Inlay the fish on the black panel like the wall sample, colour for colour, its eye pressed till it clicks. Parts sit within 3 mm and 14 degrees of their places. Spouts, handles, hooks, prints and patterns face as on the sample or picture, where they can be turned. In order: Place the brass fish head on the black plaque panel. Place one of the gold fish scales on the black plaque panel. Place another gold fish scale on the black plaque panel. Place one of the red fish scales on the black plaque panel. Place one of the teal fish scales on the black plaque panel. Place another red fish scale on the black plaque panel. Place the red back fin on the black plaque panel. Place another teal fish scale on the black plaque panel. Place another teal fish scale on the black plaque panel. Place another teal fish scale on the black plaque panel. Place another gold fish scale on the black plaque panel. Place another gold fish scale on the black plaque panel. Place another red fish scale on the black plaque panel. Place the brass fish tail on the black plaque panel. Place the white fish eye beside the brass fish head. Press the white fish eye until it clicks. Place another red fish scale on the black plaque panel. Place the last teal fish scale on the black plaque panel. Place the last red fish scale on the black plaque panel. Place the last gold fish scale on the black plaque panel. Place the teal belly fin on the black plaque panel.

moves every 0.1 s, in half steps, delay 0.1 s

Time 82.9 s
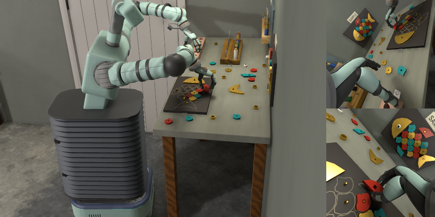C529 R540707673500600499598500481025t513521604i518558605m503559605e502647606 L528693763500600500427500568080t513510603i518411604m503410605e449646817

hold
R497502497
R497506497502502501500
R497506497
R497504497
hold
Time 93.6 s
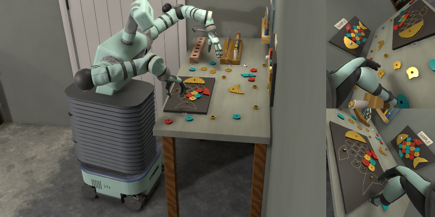C529 R502698639500600501595500530045t512511604i518568605m503568605e410660612 L559698755500600500454500589080t513510603i518411604m503410605e516661841

hold
hold
hold
hold
hold
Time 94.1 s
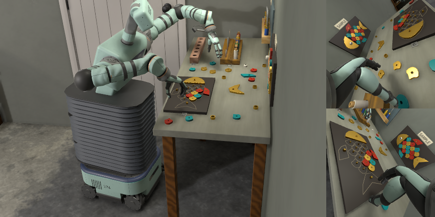C529 R502698639500600500595500530045t512511604i518568605m503568605e410660612 L559698755500600500454500589080t513510603i518411604m503410605e515661841

hold
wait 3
Rt500501500i500499500m500499500
R505498498500502500500t500502500
R517498496500504500500t501506500i500496500m500498500
R532500491500508500500t500501500i500499500m501500500
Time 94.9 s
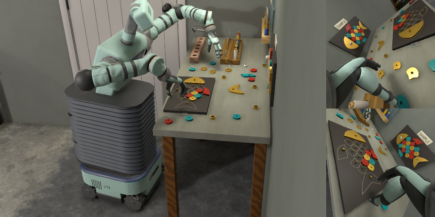C529 R504698639500600501596500529043t512512604i518567605m503567605e410660612 L558698755500600500454500589080t513510603i518411604m503410605e515661841

R549502485500514500500t500504500i500497500m500498500
R566502479498520499500t500499500i500499500m500498500
R581504474498522499500t500503500i500498500m500499500
R588504472498524499500t500499500i500501500m500499500
R589504471499524497500i500501500
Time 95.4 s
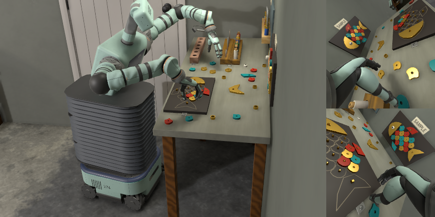C529 R524700632499600501599501511037t513515604i518564605m503565605e430665610 L559698755500600500454500589080t513510603i518411604m503410605e515661841

R587504470499524497500
R586504472498526499500e585506518
R588504472498526499500
R589504471497524497500
R589506471497524497500
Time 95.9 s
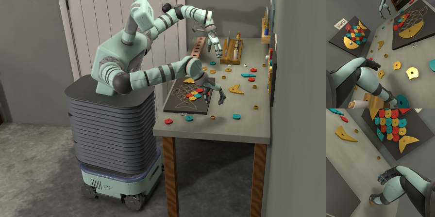C529 R546702625499600501600501490039t513514604i518565605m503565605e448666613 L559698755500600500454500589080t513510603i518411604m503410605e515661841

R586510472499524497500i500499500
R572520477499522497500
R554530483496516499500
R537528487496510499500
R521518491499508497500
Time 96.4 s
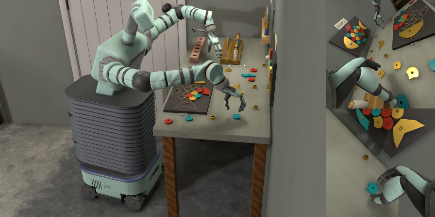C529 R567708618499600500596501471038t513514604i518564605m503565605e471672625 L559698755500600500454500589080t513510603i518411604m503410605e515661841

R506506496
hold
hold
hold
hold
R499506502
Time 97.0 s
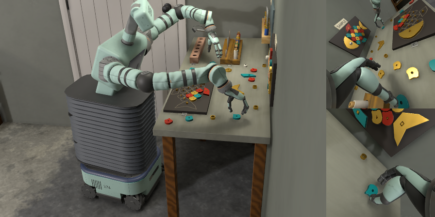C529 R568710617500600500595500470038t513514604i518564605m503565605e471672625 L559698755500600500454500589080t513510603i518411604m503410605e515661841

R499514502
R498518499
R498518499t500503500i500497500m500497500
R497516501t500505500i500495500m500495500
R496512500i500495500m500495500
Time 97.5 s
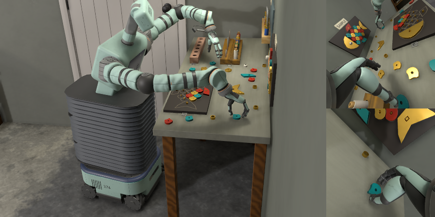C529 R569714617500600500595500470037t513514604i518564605m503564605e472674625 L559698755500600500454500589080t513510603i518411604m503410605e515661841

R496504500t500504500i500495500m500495500
Rt500499500i500498500m500498500
Rt500504499
Rt501508498i500496499m500498499
Rt501510498
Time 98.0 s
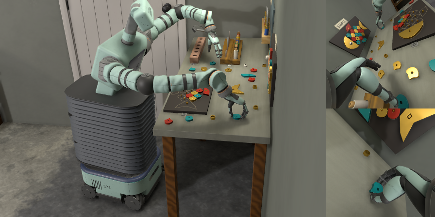C529 R568715618500600500595500470030t513517604i518559605m503560605e472675625 L559698755500600500454500589080t513510603i518411604m503410605e515661841

Ri500494499m500496499
Rt500508499
hold
R496494500
R496486500
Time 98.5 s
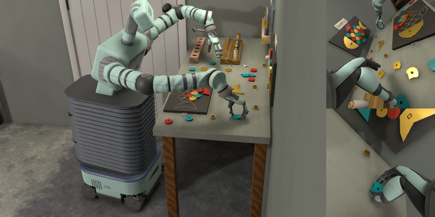C529 R568715618500600500595500470027t513519604i518559605m503560605e472675625 L559698755500600500454500589080t513510603i518411604m503410605e515661841

R497474501
R497466503
R491462512500502500500
R487460523498506499500
R479460541500512500500e491470501
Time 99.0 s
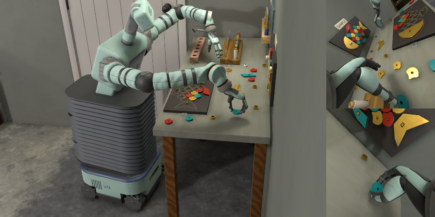C529 R568708619500600500595500468027t513519604i518558605m503560605e471672625 L559698755500600500454500589080t513510603i518411604m503410605e515661842

R470462561500518500500
R460476579500524500500
R456492590500528500500
R456498596501530503500
R456498596501530503500
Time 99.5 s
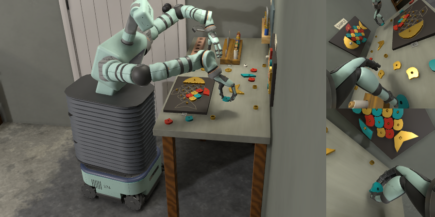C529 R557703641500600499585499447027t513519604i518558605m503560605e468662625 L559698755500600500454500589080t513510603i518411604m503410605e515661841

R454496596502530501500
R454496596500532500500
R454498596499532502500
R456498596501530503500e532452560
R456496596501530503500e533450569
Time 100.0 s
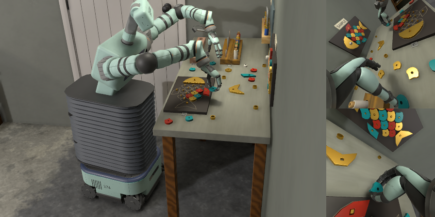C529 R547703665501600499568499426027t513519604i518558605m503560605e472654632 L559698755500600500454500589080t513510603i518411604m503410605e515661841

R454496594499530502500
R459506583500526500500
R466512570502522501500
R474516550501514503500
R485512528502508501500
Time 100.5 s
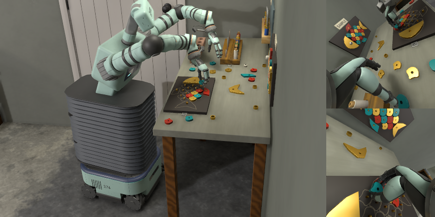C529 R537705687500600499548499412027t513519604i518558605m503560605e479641651 L559698755500600500454500589080t513510603i518411604m503410605e515661841

R491506512
R497500503
hold
Rt499509498
hold
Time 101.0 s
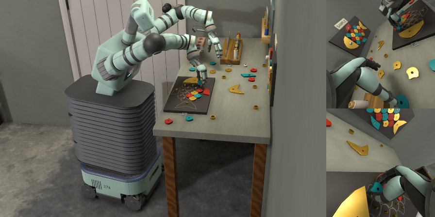C529 R536707690500600500546500411027t513519604i518558605m503560605e481641654 L559698755500600500454500589080t513510603i518411604m503410605e515661841

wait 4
R496496499
hold
hold
R499502497500496500500
R499506497500494500500
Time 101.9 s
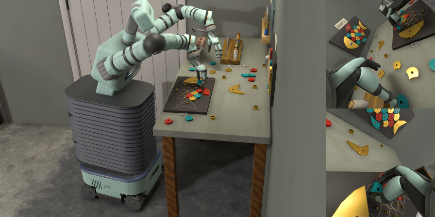C529 R536707690500600500546500411027t512519604i518558605m503560605e481641654 L559698755500600500454500589080t513510603i518411604m503410605e515661841

R498508499500496500500
R496508499500498500500
R496506499
Rt501507499i499497499m501497499
R498498499t500502500i500499500m500499500
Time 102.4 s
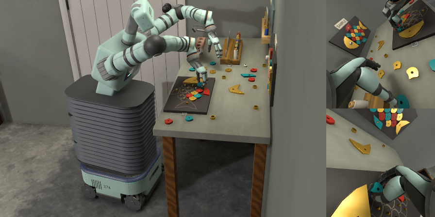C529 R536710690500600500549500413027t512519604i518558605m503560605e481643653 L559698755500600500454500589080t513510603i518411604m503410605e515661841

Rt500499500i500501500m500501500
Rt500499500i500501500
Rt500498500i500502500m500502500
Rt500497500i500504500m500503500
hold
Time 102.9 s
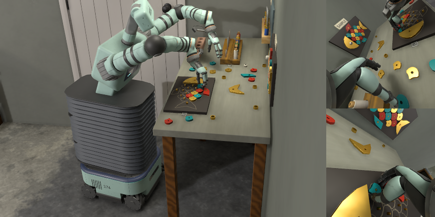C529 R536710690500600500549500413030t512517605i518560605m503561605e481643653 L559698755500600500454500589080t513510603i518411604m503410605e515661841

hold
hold
R496492499t501500500
R496486499
R495478491500502500500
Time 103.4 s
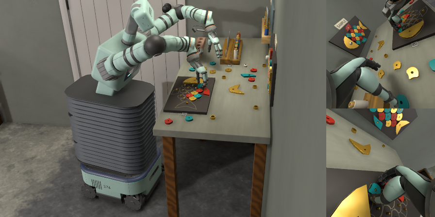C529 R536709690500600500549500413036t512515605i518563605m503564605e481642653 L559698755500600500454500589080t513510603i518411604m503410605e515661841

R493470480500504500500t500499500i500502500m500501500
R487472463500506500500
R483478444500510500500
R478486425500516500500e470502452
R473494410498518499500e463510440
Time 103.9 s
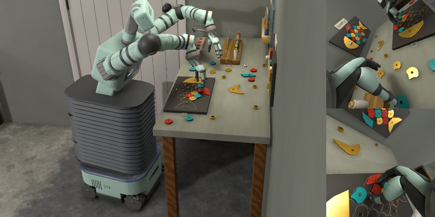C529 R532703677500600500541500409038t513514605i518565605m503565605e474639645 L559698755500600500454500589080t513510603i518411604m503410605e515661841

R470498402498518499500
R472498401500520500500
R474496402500520500500
R472496401499520502500
R470496402499520502500
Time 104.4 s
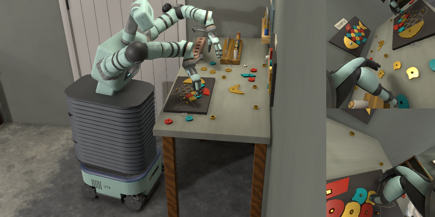C529 R526703653500600500526500403038t513514605i518565605m503565605e463641632 L559698755500600500454500589080t513510603i518411604m503410605e515661841

R472498403498518499500
R472498401498518499500
R473502405498520499500
R476514420498516499500
R482528437499512502500
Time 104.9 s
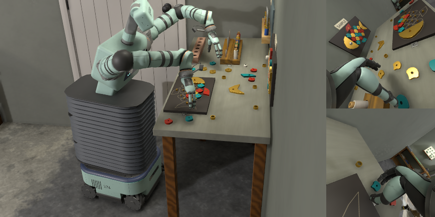C529 R519704626500600500508500400038t513514605i518565605m503565605e449645622 L559698755500600500454500589080t513510603i518411604m503410605e515661841

R486526458500508500500
R492516477498506499500
R495504491
R496498499
hold
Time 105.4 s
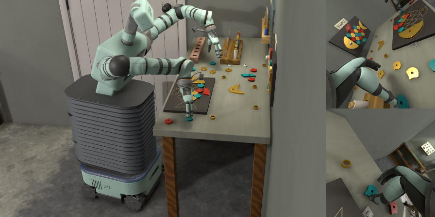C529 R516709618500600500502500400038t513514605i518565605m503565605e446649618 L559698755500600500454500589080t513510603i518411604m503410605e515661841

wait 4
R499496502
hold
hold
hold
R499508504
R500516504503500499500
R499520502
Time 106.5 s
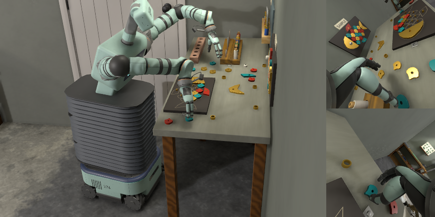C529 R517710618500600499502499400038t513514605i518565605m503565605e446650618 L559698755500600500454500589080t513510603i518411604m503410605e515661841

R497520501t500503500i500497500m500497500
R497516501t500505500i500495500m500495500
R497510501t500505500i500495500m500494500
Rt500505500i500495500m500495500
R497502501t500501500i500499500m500499500
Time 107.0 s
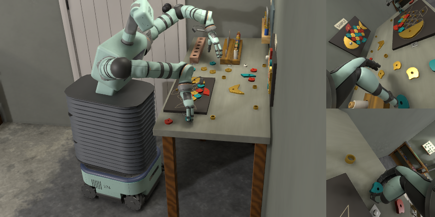C529 R517715618500600500502500400031t513518605i518561605m503561605e447652618 L559698755500600500454500589080t513510603i518411604m503410605e515661841

Rt500505499i500497499m500498499
Rt501509498i500495499m500497499
hold
Rt501509498i500495499m501495499
Rt500509498i499494499
